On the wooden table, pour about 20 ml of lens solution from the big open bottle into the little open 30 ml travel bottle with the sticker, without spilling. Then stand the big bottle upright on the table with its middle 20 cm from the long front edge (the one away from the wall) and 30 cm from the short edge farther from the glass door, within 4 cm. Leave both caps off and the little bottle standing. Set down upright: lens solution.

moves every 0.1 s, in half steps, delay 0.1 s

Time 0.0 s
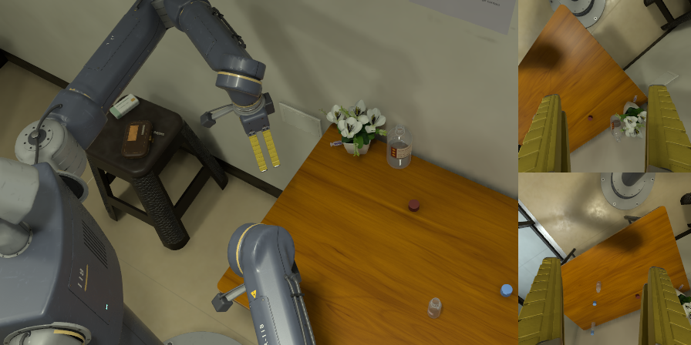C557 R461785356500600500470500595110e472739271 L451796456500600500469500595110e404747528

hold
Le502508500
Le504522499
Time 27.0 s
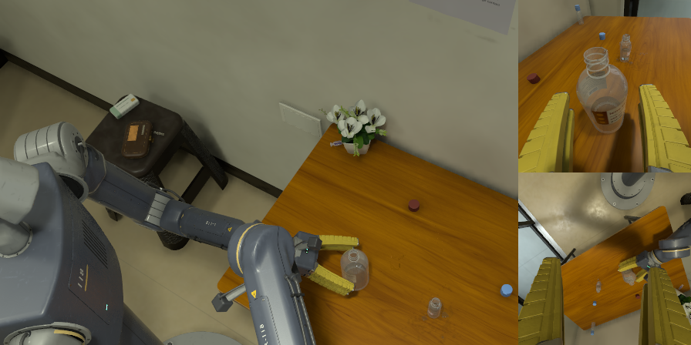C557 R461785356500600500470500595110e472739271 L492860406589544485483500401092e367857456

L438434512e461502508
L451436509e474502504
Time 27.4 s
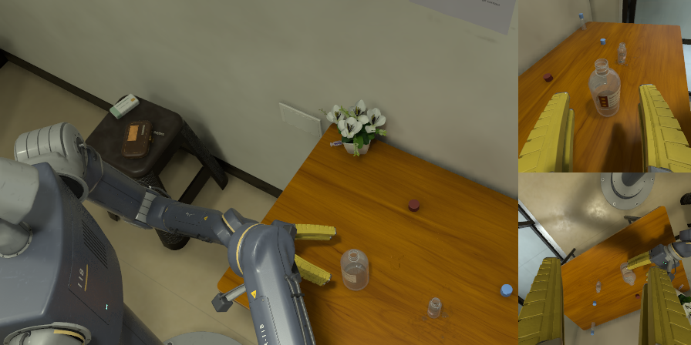C557 R461784356500600500470500595110e472739271 L481848408589544485483500401092e361858457

L494488501
hold
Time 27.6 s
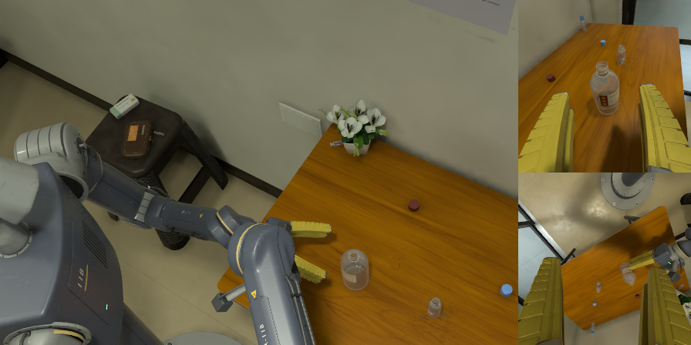C557 R461785356500600500470500595110e472739271 L480846409589544485483500401092e361858457

hold
L500500500
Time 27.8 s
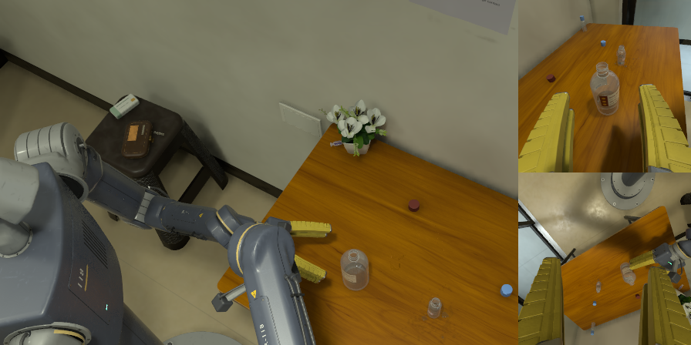C557 R461785356500600500470500595110e472738271 L480846408589544485483500401092e361858457

hold
hold
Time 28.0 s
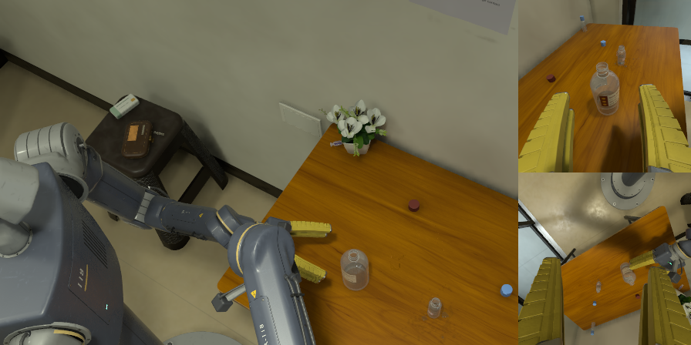C557 R461785356500600500470500595110e472738271 L480846408589544485483500401092e361858457

hold
hold
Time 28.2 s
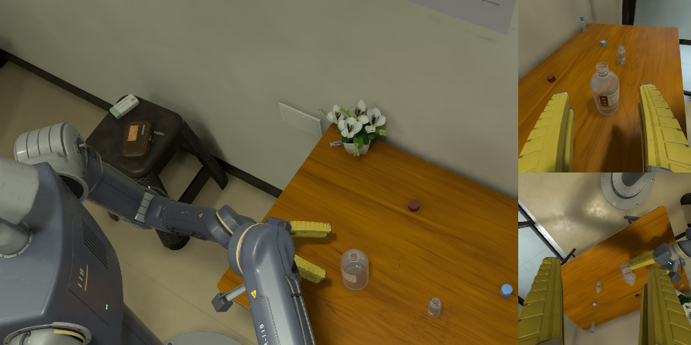C557 R461785356500600500470500595110e472738271 L480846408589544485483500401092e361858457

hold
hold
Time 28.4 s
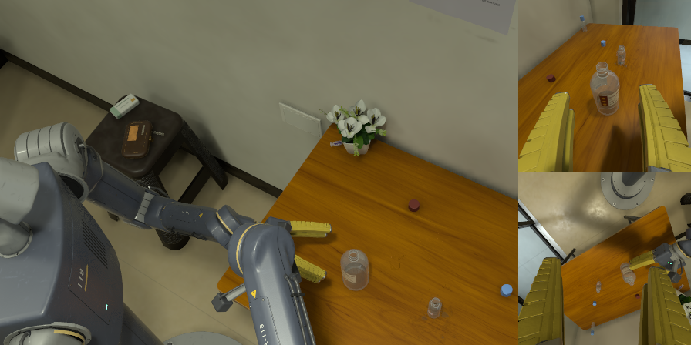C557 R461785356500600500470500595110e472738271 L480846408589544485483500401092e361858457

hold
hold
